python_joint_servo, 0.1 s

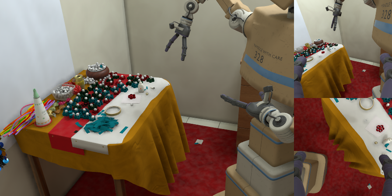R joints 31 116 -10 140 -65 13 -136, 301 -436 301, 43 3 -90, 10 -99 1, 126, tips 0 -74 146, 0 74 147. L joints 33 49 -24 115 -57 40 136, 304 106 320, -16 -99 -7, -98 16 -13, 126, tips 0 75 146, 0 -74 147. Torso joints 502. Camera 945 878 869, -30 -82 -49, -92 38 -8
right.servo_j([0.537, 2.017, -0.170, 2.448, -1.140, 0.230, -2.369])
right.gripper.move(0.126)
right.move_thumb(0.000, -0.074, 0.146)
right.move_index(0.000, 0.074, 0.147)
left.servo_j([0.577, 0.851, -0.422, 2.012, -0.996, 0.693, 2.376])
left.gripper.move(0.126)
left.move_thumb(0.000, 0.075, 0.146)
left.move_index(0.000, -0.074, 0.147)
torso.move(0.502)

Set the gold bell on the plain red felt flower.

right.servo_j([0.553, 2.017, -0.169, 2.449, -1.148, 0.238, -2.370])
left.servo_j([0.581, 0.850, -0.414, 2.017, -1.000, 0.692, 2.382])
torso.move(0.478)
